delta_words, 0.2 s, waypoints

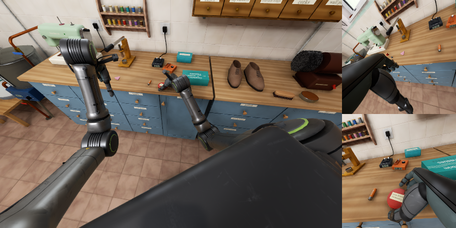R -52 518 662, -63 71 30, 41 -2 91, 57, tips 18 4 148, 18 107 150, 7 51 88, -12 48 79, -25 46 71. L -320 389 489, 0 100 0, 43 0 -90, 114, tips 18 13 147, 25 -124 148, 5 -124 149, -15 -125 145, -33 -123 122. Camera 544, 0 79 61, 100 0 0

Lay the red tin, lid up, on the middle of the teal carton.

R down 8 tipaway 0 close 1t500500500i500500500m500500500l501500500 L right 0 tipaway 0
